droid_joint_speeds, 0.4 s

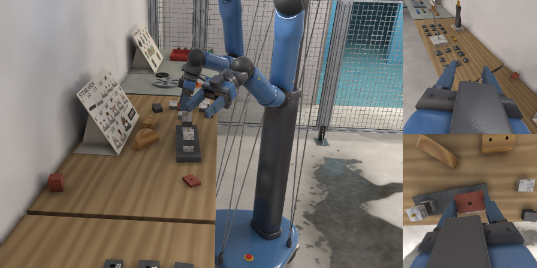R joints -25 -24 134 -11 -100 46, 312 -154 155, 23 -10 -97, -40 -92 0, 64. L joints 22 -8 136 0 -60 0, 511 391 366, 86 35 -37, 38 -93 0, 62. Torso joints 832. Base. Camera 1006 1338 796, -42 -80 -43, -89 46 3

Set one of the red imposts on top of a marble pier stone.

[-0.19, -0.10, 0.01, -0.04, 0.07, 0.22, 0.41, 0.00, 0.00, 0.00, 0.00, 0.00, 0.00, 0.34, 0.000, 0.000, 0.000, 0.000]
